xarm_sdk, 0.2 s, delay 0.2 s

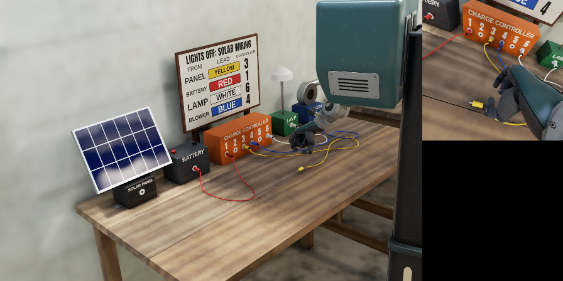R 390 -455 58, 9 33 -94, 94 -34 -2, 13, tips 17 27 107, 17 67 108, 6 43 74, -10 40 66, -21 39 59. Base. Camera -241 1016 770, 53 -76 -37, -83 -54 -8
arm.set_servo_cartesian([389.6, -454.9, 57.9, -178.5, -19.9, 69.6])
arm.set_gripper_position(112)
arm.move_thumb(17.0, 27.4, 106.5)
arm.move_index(17.3, 66.9, 107.5)
arm.move_middle(5.9, 43.4, 74.1)
arm.move_ring(-9.7, 40.4, 66.1)
arm.move_little(-21.3, 39.3, 59.5)
base.move(0.0, 0.0, 0.0)

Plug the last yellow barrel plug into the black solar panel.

arm.set_servo_cartesian([366.9, -458.1, 46.1, -179.9, -19.9, 73.9])
arm.set_gripper_position(115)
arm.move_thumb(17.4, 26.8, 106.6)
arm.move_index(16.7, 66.3, 107.6)
arm.move_middle(5.8, 43.6, 73.6)
arm.move_ring(-9.8, 40.1, 65.8)
arm.move_little(-20.7, 39.5, 59.6)
